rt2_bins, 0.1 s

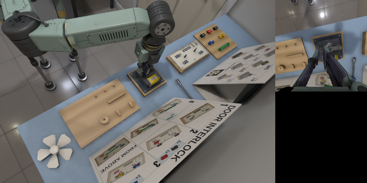R 701 345 95, 0 0 -100, 0 100 0, 12. Camera 979 96 642, -32 31 -90, 42 89 16

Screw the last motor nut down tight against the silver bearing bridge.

0 128 129 127 128 128 163 229
